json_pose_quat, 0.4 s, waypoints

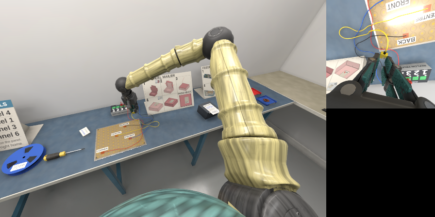R 783 -122 129, 20 -15 -97, 58 82 -1, 16. Base. Head -25 41. Camera 126 -37 681, 68 -32 -66, -43 -90 0
{"arm": {"position": [0.783, -0.122, 0.129], "rotation": [0.117, 0.301, 0.946, -0.042], "gripper": 0.016}, "base": [0.000, 0.000, 0.000], "head": [-0.444, 0.716]}

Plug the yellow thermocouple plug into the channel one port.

{"arm": {"position": [0.883, 0.005, 0.119], "rotation": [0.037, 0.138, 0.990, -0.004], "gripper": 0.014}}
